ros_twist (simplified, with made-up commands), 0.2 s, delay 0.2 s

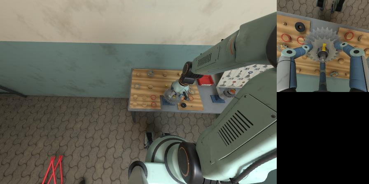R 335 -29 925, 1 1 -100, 33 94 1, 69, tips 0 -40 147, 39 21 147, -38 21 147. Base. Camera 36 212 1507, 46 2 -89, 4 -100 0

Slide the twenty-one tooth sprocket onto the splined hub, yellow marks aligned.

twist: {linear: {x: 0.000, y: 0.000, z: 0.000}, angular: {x: 0.00, y: 0.00, z: 0.00}}
gripper: {position: 0.079}
thumb: {thumb_x: 0.000, thumb_y: -0.009, thumb_z: 0.002}
index: {index_x: 0.005, index_y: 0.005, index_z: 0.000}
middle: {middle_x: -0.007, middle_y: 0.005, middle_z: 0.000}
cmd_vel: {linear: {x: 0.000, y: 0.000}, angular: {z: 0.00}}
